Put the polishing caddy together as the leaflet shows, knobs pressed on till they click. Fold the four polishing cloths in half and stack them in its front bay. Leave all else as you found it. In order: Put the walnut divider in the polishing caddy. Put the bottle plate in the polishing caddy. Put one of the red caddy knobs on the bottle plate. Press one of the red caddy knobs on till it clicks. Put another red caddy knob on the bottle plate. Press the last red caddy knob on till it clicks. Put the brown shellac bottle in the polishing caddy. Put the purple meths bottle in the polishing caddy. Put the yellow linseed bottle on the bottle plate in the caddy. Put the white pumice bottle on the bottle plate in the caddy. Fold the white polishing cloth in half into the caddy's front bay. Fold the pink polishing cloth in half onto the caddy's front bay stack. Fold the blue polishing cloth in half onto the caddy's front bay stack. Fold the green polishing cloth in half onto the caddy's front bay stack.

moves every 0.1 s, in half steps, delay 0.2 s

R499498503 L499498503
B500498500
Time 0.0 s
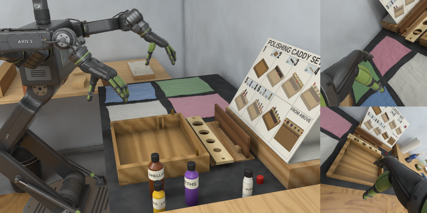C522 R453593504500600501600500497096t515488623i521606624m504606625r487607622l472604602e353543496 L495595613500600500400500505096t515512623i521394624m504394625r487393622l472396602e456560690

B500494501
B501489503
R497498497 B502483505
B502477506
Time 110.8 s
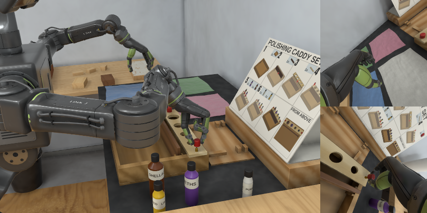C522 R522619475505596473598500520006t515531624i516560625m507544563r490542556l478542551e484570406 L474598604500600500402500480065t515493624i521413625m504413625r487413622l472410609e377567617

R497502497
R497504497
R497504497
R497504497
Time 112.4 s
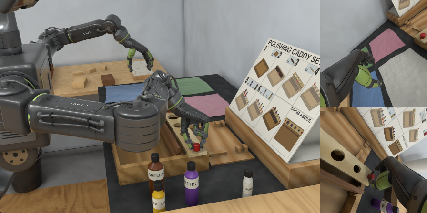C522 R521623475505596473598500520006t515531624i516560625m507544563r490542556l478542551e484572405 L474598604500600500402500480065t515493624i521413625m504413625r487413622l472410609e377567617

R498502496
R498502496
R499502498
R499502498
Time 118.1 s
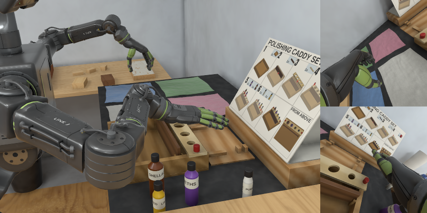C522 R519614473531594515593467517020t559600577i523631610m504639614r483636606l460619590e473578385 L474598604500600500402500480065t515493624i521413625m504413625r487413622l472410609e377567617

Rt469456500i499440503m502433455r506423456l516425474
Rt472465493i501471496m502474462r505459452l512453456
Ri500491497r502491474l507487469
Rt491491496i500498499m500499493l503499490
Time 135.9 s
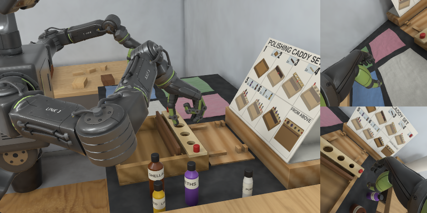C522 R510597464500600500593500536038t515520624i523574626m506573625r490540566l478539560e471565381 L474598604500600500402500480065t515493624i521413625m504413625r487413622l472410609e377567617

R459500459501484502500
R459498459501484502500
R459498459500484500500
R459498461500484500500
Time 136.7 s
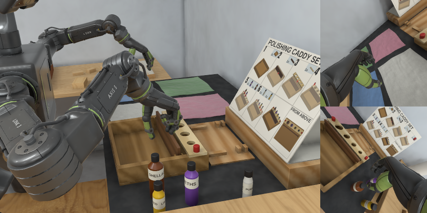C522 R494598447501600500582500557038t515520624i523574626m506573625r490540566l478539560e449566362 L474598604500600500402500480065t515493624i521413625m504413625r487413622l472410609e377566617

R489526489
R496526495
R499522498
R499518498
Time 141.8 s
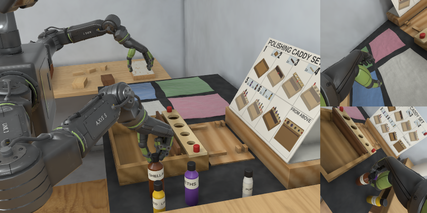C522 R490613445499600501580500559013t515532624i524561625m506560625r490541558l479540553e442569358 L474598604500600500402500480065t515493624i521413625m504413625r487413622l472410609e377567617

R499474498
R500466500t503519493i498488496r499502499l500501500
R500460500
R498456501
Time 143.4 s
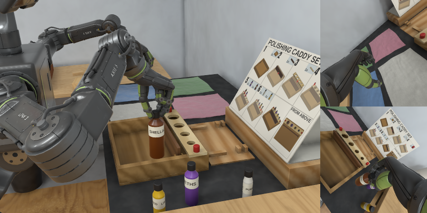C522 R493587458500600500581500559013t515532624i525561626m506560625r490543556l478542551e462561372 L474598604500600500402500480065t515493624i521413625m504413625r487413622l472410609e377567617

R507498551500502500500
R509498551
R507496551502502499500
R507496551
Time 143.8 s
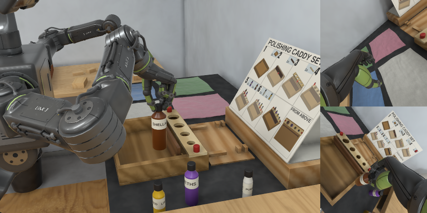C522 R495587470499600500582501558013t515532624i525561626m506560625r490543556l478542551e472559382 L474598604500600500402500480065t515493624i521413625m504413625r487413622l472410609e377567617

R507498551
R507498551
R507498551500502500500
R509496551t504518494i497487495
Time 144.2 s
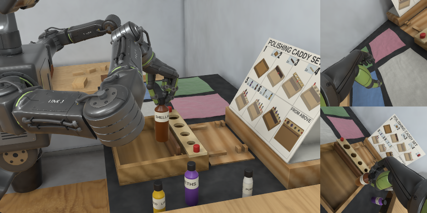C522 R497587481499600500582500557013t515532624i525561626m506560625r490543556l478542551e479558393 L474598604500600500402500480065t515493624i521413625m504413625r487413622l472410609e377567617

R507496551
R507498551502502499500
R509498551
R508498549
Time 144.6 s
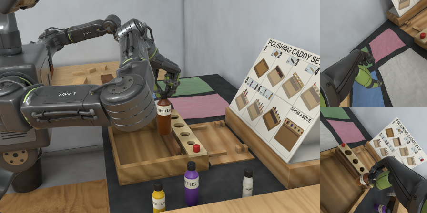C522 R498587493499600500583501556013t516532624i524561626m506559625r490543556l478542551e483557405 L474598604500600500402500480065t515493624i521413625m504413625r487413622l472410609e377567617

R506496550499502498500
R507496551e510486554
R507498551502502499500e508488553
R509498551
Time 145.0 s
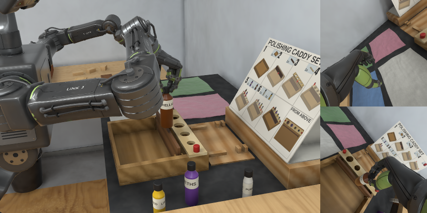C522 R500587505500600500583500555013t516532624i524561626m506559625r490543556l478542551e486555417 L474598604500600500402500480065t515493624i521413625m504413625r487413622l472410609e377567617

R508498549
R506496550500502500500
R507496551t502519494m500493497
R507496551
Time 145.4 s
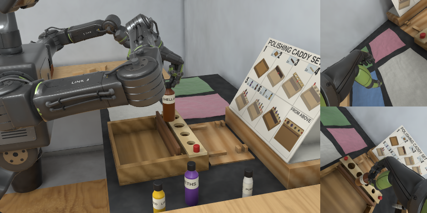C522 R502587516500600500584500555013t516532624i524561626m506559625r490543556l478542551e487554428 L474598604500600500402500480065t515493624i521413625m504413625r487413622l472410609e377567617

R508498549
R506498545502502499500
R507498541
R505498537
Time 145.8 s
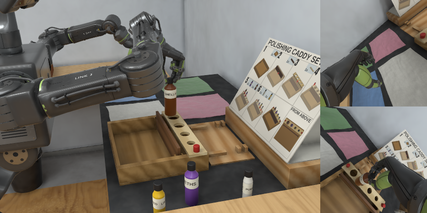C522 R504587528500600500584500554013t516532624i524560625m506559625r490543556l478542551e487554439 L474598604500600500402500480065t515493624i521413625m504413625r487413622l472410609e377567617

R504502531
R502508525
R501514517500502500500
R499518509e498506512
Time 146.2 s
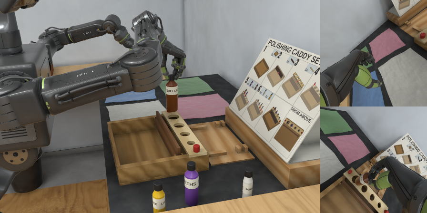C522 R506587536500600500585500553013t516532624i524560625m506559625r490543556l478542551e486554446 L474598604500600500402500480065t515493624i521413625m504413625r487413622l472410609e377567617

R499518503e500504504
R499516498
R498512496
R498508496
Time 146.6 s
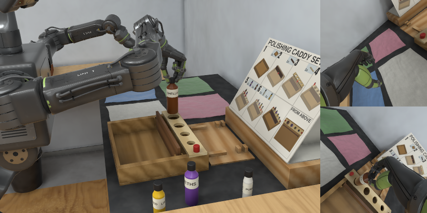C522 R506592538500600500585500552013t516532624i524560625m506559625r490543556l478542551e486555448 L474598604500600499402500480065t515493624i521413625m504413625r487413622l472410609e377566617

hold
R497500499
hold
hold
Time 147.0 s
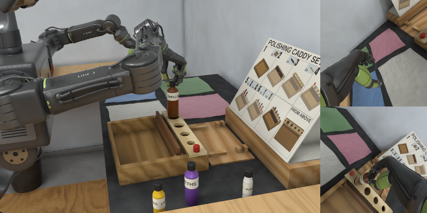C522 R506594538500600500585500552013t516532624i524560625m506559625r490543556l478542551e486556448 L474598604500600500402500480065t515493624i521413625m504413625r487413622l472410609e377566617

R498496496
hold
hold
R498496494
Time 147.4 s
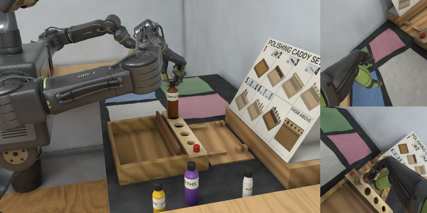C522 R506594538500600500585500552013t516532624i524560625m506559625r490543556l478542551e486556448 L474598604500600499402500480065t515493624i521413625m504413625r487413622l472410609e377566617

hold
hold
hold
hold
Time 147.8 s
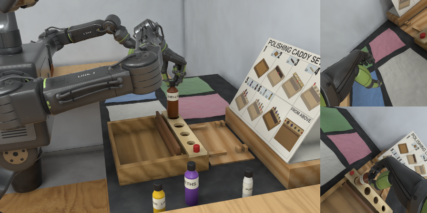C522 R506594538500600500585500552013t516532624i524560625m506559625r490543556l478542551e486556447 L474598604500600500402500480065t515493624i521413625m504413625r487413622l472410609e377566617

hold
R498498501
R500500500t501519494i497487495
R500502500
R499504498
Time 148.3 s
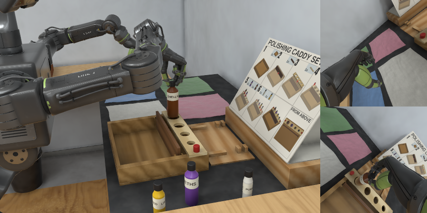C522 R506594538500600500585500552013t515532624i524560625m506559625r490543556l478542551e486557448 L474598604500600500402500480065t515493624i521413625m504413625r487413622l472410609e377566617

R497504497
R498502496
R498502496
R498504496
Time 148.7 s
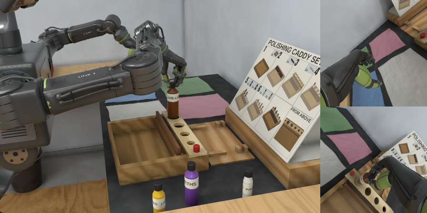C522 R506595538499600500585500552013t515531624i523560625m506559625r490543556l478542551e486557448 L474598604500600499402500480065t515493624i521413625m504413625r487413622l472410609e377566617

R498504496
R499504498
R499506498
R497508499
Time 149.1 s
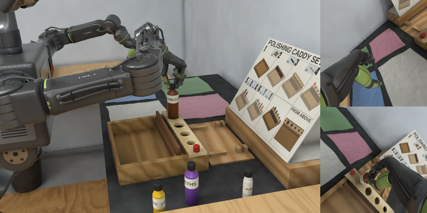C522 R506597538500600500585500552013t515531624i523560625m506559625r490543556l478542551e486558447 L474598604500600499402500480065t515493624i521413625m504413625r487413622l472410609e377566617

R497508497
R498508496
R498510496
R499510498
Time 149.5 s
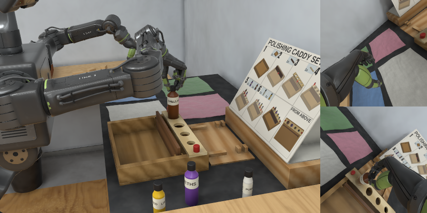C522 R506599538500600500585500553013t515531624i523560625m506559625r490543556l478542551e486560447 L474598604500600499402500480065t515493624i521413625m504413625r487413622l472410609e377566617

R499508498
R499506498
R497508497
R497508497
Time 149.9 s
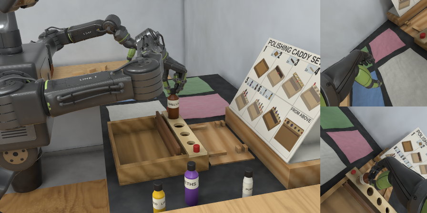C522 R506602538500600500585500553013t515531624i523560625m506559625r490543556l478542551e486561447 L474598604500600499402500480065t515493624i521413625m504413625r487413622l472410609e377566617

R498508496
R498508496
R498510496
R499510498
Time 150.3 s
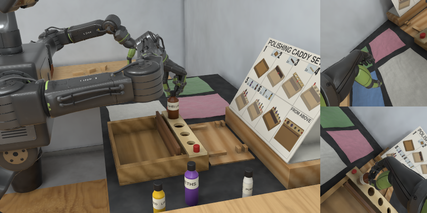C522 R506604538499600500585500552013t515531624i523560625m506559625r490543556l478542551e487562447 L474598604500600499402500480065t515493624i521413625m504413625r487413622l472410609e377566617

R499508498
R497508499
R497508497
R497508497
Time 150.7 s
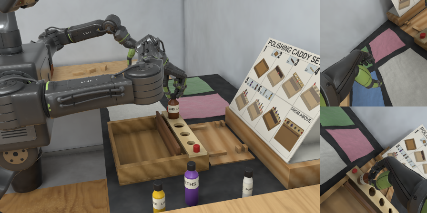C522 R506607538499600500585500552013t515531624i523560625m506559625r490543556l478542551e487564447 L474598604500600499402500480065t515493624i521413625m504413625r487413622l472410609e377566617

R498508496
R499506498
R499504498
R499504498
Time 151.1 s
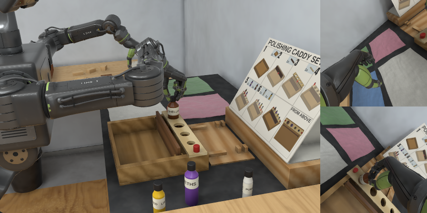C522 R506609538499600500585500553013t515531624i523560625m506559625r490543556l478542551e487565447 L474598604500600500402500480065t515493624i521413625m504413625r487413622l472410609e377566617

Re499494503
R498502496
R498500496
R497502499
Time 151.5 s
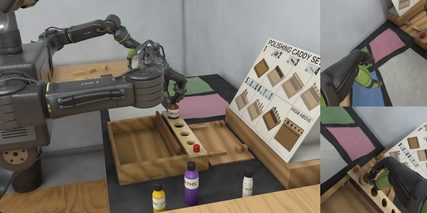C522 R506610538500600500585500553013t515531624i523560625m506559625r490543556l478542551e487565447 L474598604500600500402500480065t515493624i521413625m504413625r487413622l472410609e377567617

Rt503519493
R498502496
R498502496
R499496498
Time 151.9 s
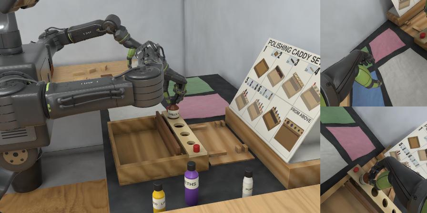C522 R506611538499600500585500553013t515531624i523560625m506559625r490543556l478542551e487565447 L474598604500600500402500480065t515493624i521413625m504413625r487413622l472410609e377567617

R499496498
hold
hold
hold
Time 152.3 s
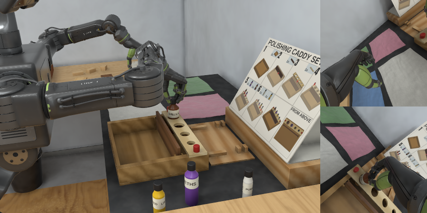C522 R506611538499600500585500553013t515531624i523560625m506559625r490543556l478542551e487565447 L474598604500600499402500480065t515493624i521413625m504413625r487413622l472410609e377567617

hold
Rt503517495i498488496m500494498
R498498496t501508498i499495498m500497499
Rt500499500i500501500m500501500
Rt500498500i500503500m500503500
Rt500496500i500504500m500505500
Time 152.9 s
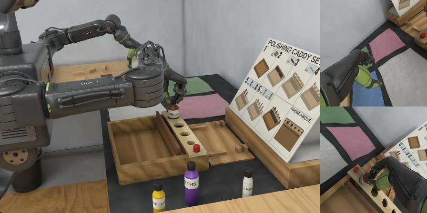C522 R506611538499600500585500553014t515531624i523561625m506559625r490543556l478542551e487565447 L474598604500600500402500480065t515493624i521413625m504413625r487413622l472410609e377567617

Rt500489500i500512500m500513500r500499502l500499501
Rr500498506l501498505
Rt500495500i500507500r500499504l500499503
Rr501497504l501499505
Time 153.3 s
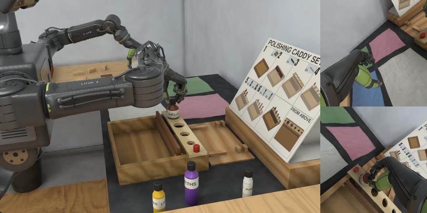C522 R506611538499600500585500553031t515523624i524570626m506569625r490542557l478542552e487565447 L474598604500600500402500480065t515493624i521413625m504413625r487413622l472410609e377567617

Rr500498504l500500503
Rl500500502
Rr500500502l500500502
Rr500500502
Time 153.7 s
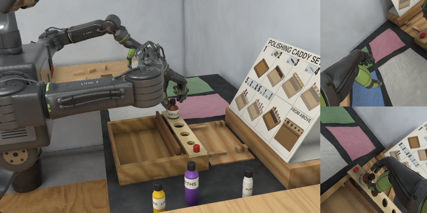C522 R506611538499600500585500553038t515520624i524574625m506573625r490539563l478540557e487565447 L474598604500600500402500480065t515493624i521413625m504413625r487413622l472410609e377567617

R497494499
R497488499r500501501l501499501
R499478498r500501501
R498472496
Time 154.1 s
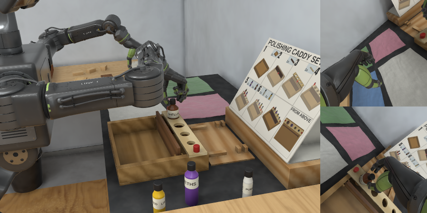C522 R506610538499600500585500553038t515520624i524574625m506573625r490540565l478540559e487565447 L474598604500600500402500480065t515493624i521413625m504413625r487413622l472410609e377567617

R499466492
R498460486
R501462471
R502472454500502500500
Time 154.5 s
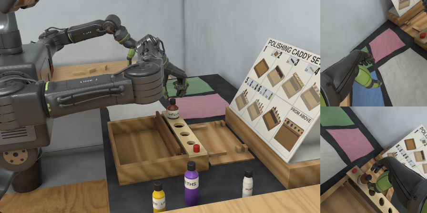C522 R506604537500600500585500553038t515520624i524574625m506573625r490540566l479539560e487562446 L474598604500600499402500480065t515493624i521413625m504413625r487413622l472410609e377567617

R502482443500504500500
R503492440
R502498438500502500500e503498446
R502500438500504500500e501492445
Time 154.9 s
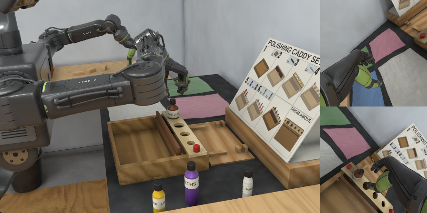C522 R507600527500600500586500551038t515520624i524574625m506573625r490540566l479539560e488561436 L474598604500600499402500480065t515493624i521413625m504413625r487413622l472410609e377567617

R504498438e499496446
R504498438500502500500
R502498438500502500500
R503498440498504501500
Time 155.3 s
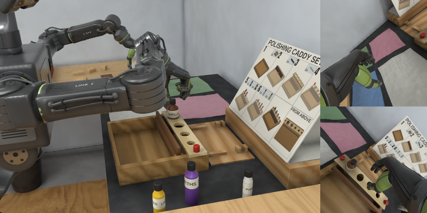C522 R508600513500600501587500549038t515520624i524574625m506573625r490540566l479539560e488560423 L474598604500600499402500480065t515493624i521413625m504413625r487413622l472410609e377567617

R503498440
R503498440500502500500
R504498438500504500500
R504498438
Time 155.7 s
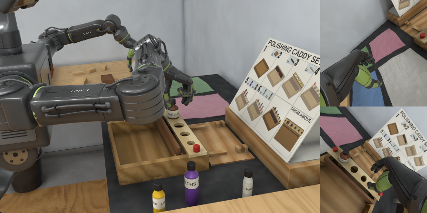C522 R509600501500600500588500547038t515520624i524574625m506573625r490540566l479539560e486562412 L474598604500600499402500480065t515493624i521413625m504413625r487413622l472410609e377567617

R502498438500502500500
R502498438500502500500e479498446
R502498438500504500500
R504498438
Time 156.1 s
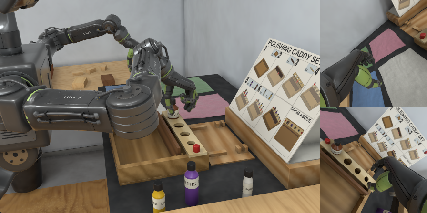C522 R510600488500600500589500545038t515520624i524574625m506573625r490540566l479539560e482562400 L474598604500600499402500480065t515493624i521413625m504413625r487413622l472410609e377567617

R504498438500502500500
R504498438500502500500
R502498438500504500500
R502498438
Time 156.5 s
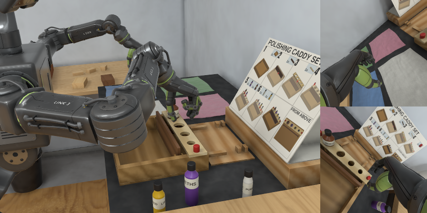C522 R511600475500600500590500543038t515520624i524574625m506573625r490540566l479539560e476563388 L474598604500600499402500480065t515493624i521413625m504413625r487413622l472410609e377567617

R502498438497502499500
R504498438497504499500
R504498439500504500500
R503498440
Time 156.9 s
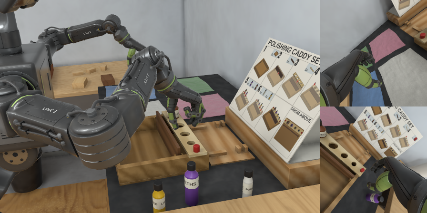C522 R512600462501600499591500541038t515520624i524574625m506573625r490540566l479539560e469565378 L474598604500600499402500480065t515493624i521413625m504413625r487413622l472410609e377567617

R502498438500502500500e459500461
R502498438500504500500e458498463
R503498440e456496464
R502500443500502500500e461504471
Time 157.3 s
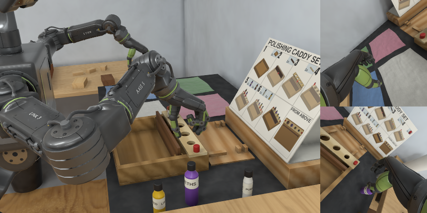C522 R513600449500600500592500539038t515520624i524574625m506573625r490540566l479539560e460565370 L474598604500600500402500480065t515493624i521413625m504413625r487413622l472410609e377566617

R500504450500502500500e466506476
R502516458500502500500
R501524471500502500500
R500528485
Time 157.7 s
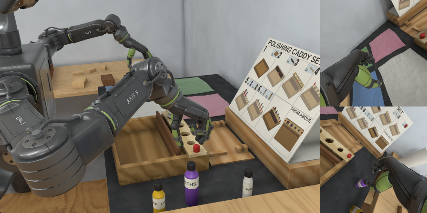C522 R514602439500600500593500538038t515520624i524574625m506573625r490540566l479539560e452566364 L474598604500600500402500480065t515493624i521413625m504413625r487413622l472410609e377567617

R499526494
R499522498
R499518498
R497512499
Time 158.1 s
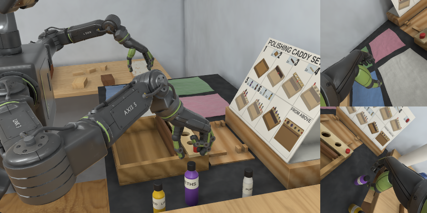C522 R514607437500600500593500537038t515520624i524574625m506573625r490540566l479539560e450568363 L474598604500600500402500480065t515493624i521413625m504413625r487413622l472410609e377567617

R497506499
hold
hold
hold
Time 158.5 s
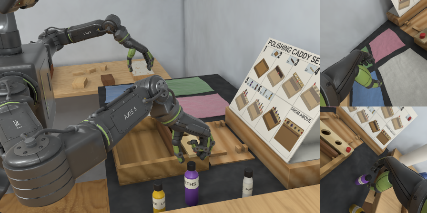C522 R514609437500600500593500537038t515520624i524574625m506573625r490540566l479539560e450568362 L474598604500600500402500480065t515493624i521413625m504413625r487413622l472410609e377567617

hold
R500498500
hold
R498500501
R498500501
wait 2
R497500499
R497504499
